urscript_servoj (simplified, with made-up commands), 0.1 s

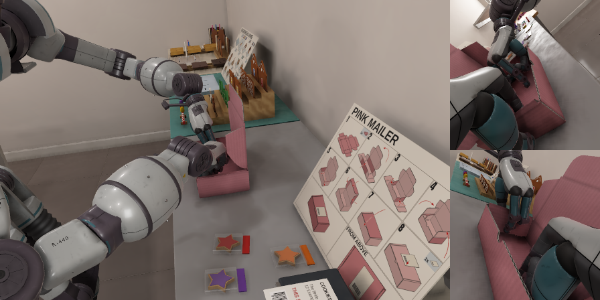R joints 43 50 -46 117 64 -38 -9, 583 -66 17, 13 33 -94, 55 76 34, 0, tips 29 53 101, 26 61 154, 8 54 93. L joints 63 53 -66 116 76 -42 -36, 584 70 30, 23 -15 -96, -11 98 -18, 13, tips 19 -32 153, 25 -69 151, 8 -61 87. Torso joints 512. Base. Camera 518 -1003 571, 10 89 -45, 99 -15 -9
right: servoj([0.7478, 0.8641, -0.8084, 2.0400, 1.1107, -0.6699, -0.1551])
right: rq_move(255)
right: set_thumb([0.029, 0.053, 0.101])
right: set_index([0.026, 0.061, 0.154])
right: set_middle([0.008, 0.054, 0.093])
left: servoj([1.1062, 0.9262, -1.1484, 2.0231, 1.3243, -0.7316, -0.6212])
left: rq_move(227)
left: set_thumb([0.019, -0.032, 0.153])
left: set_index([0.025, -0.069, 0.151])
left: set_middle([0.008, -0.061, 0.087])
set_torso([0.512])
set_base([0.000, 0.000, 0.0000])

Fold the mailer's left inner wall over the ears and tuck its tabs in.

right: servoj([0.7437, 0.8558, -0.8179, 2.0193, 1.0923, -0.6732, -0.1596])
right: set_thumb([0.030, 0.056, 0.099])
right: set_index([0.022, 0.068, 0.154])
left: servoj([1.0502, 0.9606, -1.1092, 2.0024, 1.4990, -0.6132, -0.7776])
left: rq_move(255)
left: set_thumb([0.024, -0.061, 0.144])
left: set_index([0.027, -0.060, 0.148])
left: set_middle([0.008, -0.059, 0.085])
set_base([0.000, 0.000, -0.0004])
